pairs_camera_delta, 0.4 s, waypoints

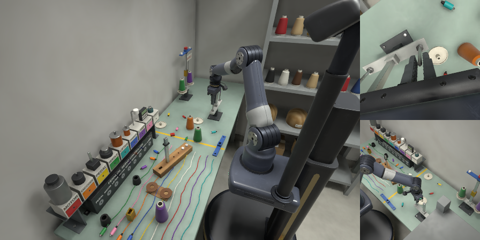R 228 -122 1337, 2 82 57, -57 47 -67, 14. Base. Camera 830, -2 -82 -57

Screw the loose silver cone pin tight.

position x=+0 y=+0 z=+0 rotation rx=-0.8 ry=-42.8 rz=-29.5
